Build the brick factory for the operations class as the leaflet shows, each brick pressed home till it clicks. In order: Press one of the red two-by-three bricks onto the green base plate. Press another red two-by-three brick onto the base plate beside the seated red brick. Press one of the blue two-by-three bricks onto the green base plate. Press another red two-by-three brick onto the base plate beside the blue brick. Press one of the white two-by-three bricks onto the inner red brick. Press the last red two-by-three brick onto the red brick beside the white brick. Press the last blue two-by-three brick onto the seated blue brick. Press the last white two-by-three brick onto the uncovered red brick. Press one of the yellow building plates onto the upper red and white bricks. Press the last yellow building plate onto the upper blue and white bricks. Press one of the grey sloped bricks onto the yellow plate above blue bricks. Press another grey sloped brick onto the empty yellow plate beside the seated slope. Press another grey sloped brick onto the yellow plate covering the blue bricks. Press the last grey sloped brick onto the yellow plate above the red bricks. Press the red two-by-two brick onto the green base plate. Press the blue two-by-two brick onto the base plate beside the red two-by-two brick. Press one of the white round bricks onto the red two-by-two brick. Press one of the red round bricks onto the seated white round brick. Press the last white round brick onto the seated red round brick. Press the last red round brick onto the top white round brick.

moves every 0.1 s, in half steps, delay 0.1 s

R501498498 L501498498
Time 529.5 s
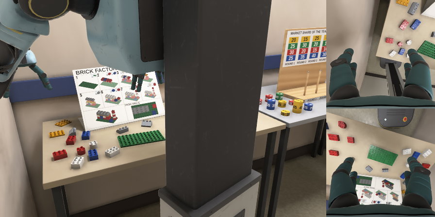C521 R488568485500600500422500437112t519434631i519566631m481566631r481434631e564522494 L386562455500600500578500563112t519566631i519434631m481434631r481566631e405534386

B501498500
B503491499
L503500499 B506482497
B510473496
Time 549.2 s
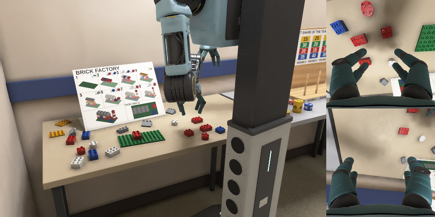C521 R557568575500600500416500445112t519434631i519566631m481566631r481434631e632522576 L533607517497600508405500470059t519537631i519462631m481463631r481537631e514558437

L573548514500468500500
L550552508503478499500
L527548503503488499500
L511540498503494499500
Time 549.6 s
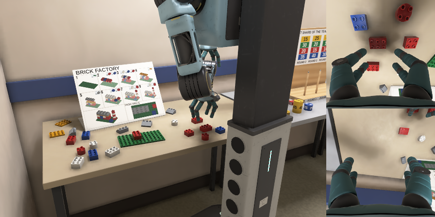C521 R557568575500600500416500445112t519434631i519566631m481566631r481434631e632522576 L546616520495600507414499450059t519537631i519462631m481463631r481537631e526557443

L503524497501498498500
hold
hold
hold
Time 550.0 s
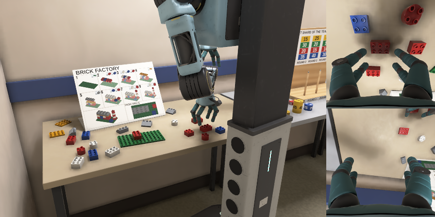C521 R557568575500600500416500445112t519434631i519566631m481566631r481434631e632522576 L546619520496600507414500449059t519537631i519462631m481463631r481537631e526557443

hold
hold
L499500497
L497502497
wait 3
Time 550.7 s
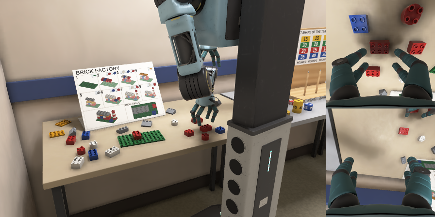C521 R557568575500600500416500445112t519434631i519566631m481566631r481434631e632522576 L546620520496600507414500449059t519537631i519462631m481463631r481537631e526557443

L499508502
L501518504502502501500
L501526504
L502528501
L501524498
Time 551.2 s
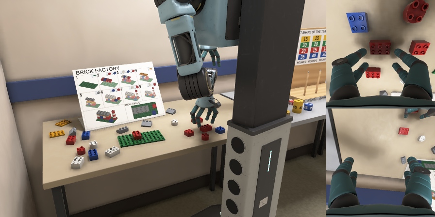C521 R557568575500600500416500445112t519434631i519566631m481566631r481434631e632522576 L546622521495600508414500449059t519537631i519462631m481463631r481537631e526557444

L501516498
L499508497
hold
hold
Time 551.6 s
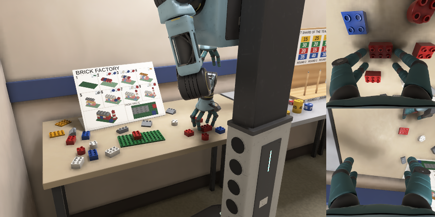C521 R557568575500600500416500445112t519434631i519566631m481566631r481434631e632522576 L546626521495600508414500450059t519537631i519462631m481463631r481537631e525557445

Lt500495500i500505500m500505500r500495500
hold
Lt500495500i500505500m500505500r500495500
Lt500495500i500505500m500505500r500495500
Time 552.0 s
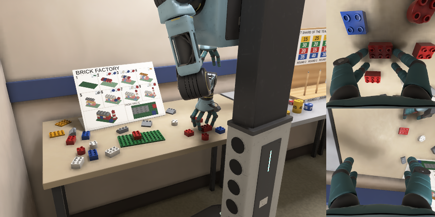C521 R557568575500600500416500445112t519434631i519566631m481566631r481434631e632522576 L546626521495600508414500450050t519532631i519467631m481467631r481533631e525557444

Lt500499500i500501500m500501500r500499500
Lt500496499i500507499m500507499r500493499
Lt500495499i500508499m500507499r500493499
L501496498m500507499r500493499
L501490498t500494499i500508499m500505499r500495499
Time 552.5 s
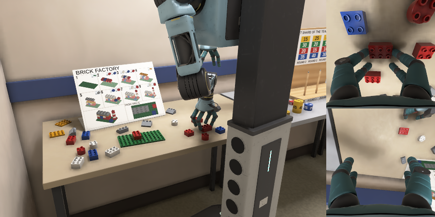C521 R557568575500600500416500445112t519434631i519566631m481566631r481434631e632522576 L546626521495600508414500450044t519530631i519469631m481473631r481527630e525557444

L501480498
L499472497
L499466497
L499466497
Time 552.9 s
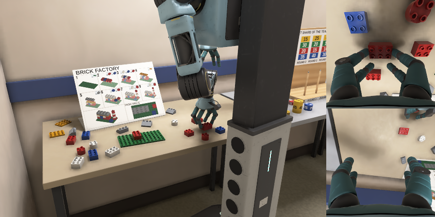C521 R557568575500600500416500445112t519434631i519566631m481566631r481434631e632522576 L546623521495600508414500450044t519529631i519469631m481477630r481523630e525557444

L501476498
L501488498
hold
hold
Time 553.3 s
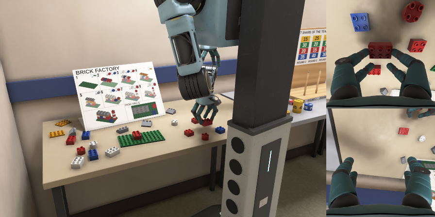C521 R557568575500600500416500445112t519434631i519566631m481566631r481434631e632522576 L546619521495600508414500450044t519529631i519469631m481477630r481522629e526557443

hold
L488492498500502500500
L475486498500506500500
L456476498500512500500
L441472495500520500500
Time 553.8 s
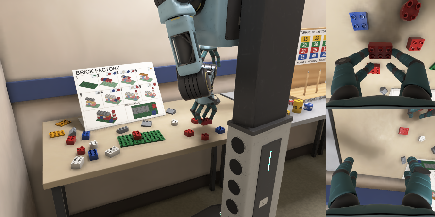C521 R557568575500600500416500445112t519434631i519566631m481566631r481434631e632522576 L545617521496600508413500451044t519529631i519469631m481477630r481522629e525557443

L422466488500534500500
L407462481500550500500e426504475
L402464471500570500500e407498469
L403470461500586500500
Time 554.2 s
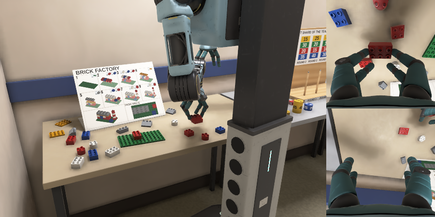C521 R557568575500600500416500445112t519434631i519566631m481566631r481434631e632522576 L532612519498600509405501468044t519529631i519469631m481477630r481522629e515558440

L409478457499596502500
L418484455499598502500
L422488457498598499500
L421492459498598499500e392452476
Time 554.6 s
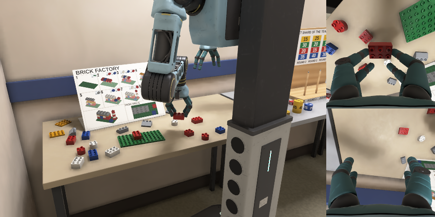C521 R557568575500600500416500445112t519434631i519566631m481566631r481434631e632522576 L516607512502600509403500523043t519529631i519469631m481478630r481522629e495555433

L415496459498598499500e396444478
L409500463500594500500e403438480
L408508467500582500500
L410518474500568500500
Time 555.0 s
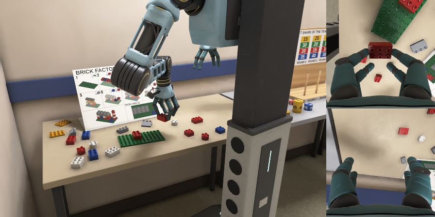C521 R556568575500600500416500445112t519434631i519566631m481566631r481434631e632522576 L501606505507600506433501575043t519529631i519469631m481478630r481522629e475545429

L424532481500550500500
L441544487499534502500
L463554492499522502500
L480556496499514502500
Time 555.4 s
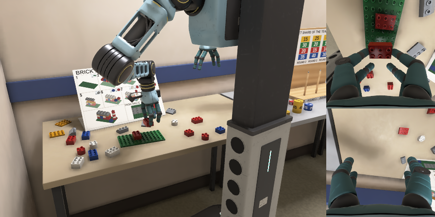C521 R556568575500600500416500445112t519434631i519566631m481566631r481434631e632522576 L487611501509600503463501593043t519529631i519469631m481478630r481522629e466537428

L492548497500508500500
L498536499
L501522498
hold
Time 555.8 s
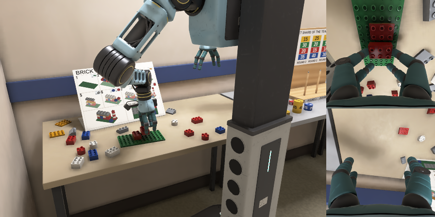C521 R556568575500600500416500445112t519434631i519566631m481566631r481434631e632522576 L484620501509600501469501595043t519529631i519469631m481478630r481522629e467539429

hold
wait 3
L502498501
hold
hold
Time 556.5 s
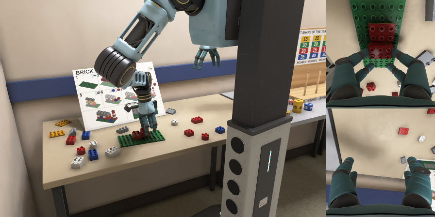C521 R556568575500600500416500445112t519434631i519566631m481566631r481434631e632522576 L484622501509600502469501595043t519529631i519469631m481478630r481522629e467540430

hold
L498502499t500493499i500512498m500503500r500497500
L494504500t500486497i500523494m500514496r500486496
L494506500t500478493i500535487m500525490r500475490
L494506498t500476491i500537484m500524488r500476488
